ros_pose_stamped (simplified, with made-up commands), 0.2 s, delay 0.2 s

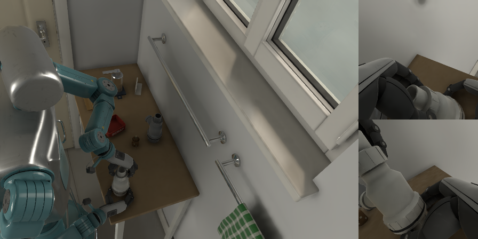R 337 -59 780, 35 88 -31, 93 -37 0, 51, tips 15 12 124, 21 78 125, 5 79 126. L 340 -53 906, 0 0 -100, -97 23 0, 45, tips 16 -14 125, 21 -74 126, 4 -73 126. Base. Camera 184 -605 1949, 34 56 -76, 93 -31 19
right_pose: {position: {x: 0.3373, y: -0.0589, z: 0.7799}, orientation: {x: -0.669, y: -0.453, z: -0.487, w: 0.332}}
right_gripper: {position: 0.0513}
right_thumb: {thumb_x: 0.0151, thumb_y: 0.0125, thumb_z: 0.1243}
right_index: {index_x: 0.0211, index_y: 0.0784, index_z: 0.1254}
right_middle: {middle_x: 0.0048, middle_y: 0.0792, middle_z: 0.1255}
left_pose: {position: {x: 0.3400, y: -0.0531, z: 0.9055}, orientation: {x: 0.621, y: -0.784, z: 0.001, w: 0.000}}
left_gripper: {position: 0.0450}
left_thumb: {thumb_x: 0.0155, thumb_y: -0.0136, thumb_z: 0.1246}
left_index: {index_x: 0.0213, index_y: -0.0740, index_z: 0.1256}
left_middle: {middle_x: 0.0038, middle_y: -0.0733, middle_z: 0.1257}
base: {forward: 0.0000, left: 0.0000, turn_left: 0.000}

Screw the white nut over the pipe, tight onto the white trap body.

right_pose: {position: {x: 0.3373, y: -0.0591, z: 0.7796}, orientation: {x: -0.669, y: -0.453, z: -0.487, w: 0.331}}
right_gripper: {position: 0.0365}
right_thumb: {thumb_x: 0.0181, thumb_y: 0.0529, thumb_z: 0.1125}
right_index: {index_x: 0.0201, index_y: 0.0524, index_z: 0.1188}
right_middle: {middle_x: 0.0052, middle_y: 0.0653, middle_z: 0.1218}
left_pose: {position: {x: 0.3388, y: -0.0527, z: 0.9052}, orientation: {x: 0.408, y: -0.913, z: 0.000, w: -0.001}}
left_gripper: {position: 0.0275}
left_thumb: {thumb_x: 0.0157, thumb_y: -0.0333, thumb_z: 0.1215}
left_index: {index_x: 0.0204, index_y: -0.0640, index_z: 0.1232}
left_middle: {middle_x: 0.0047, middle_y: -0.0695, middle_z: 0.1242}
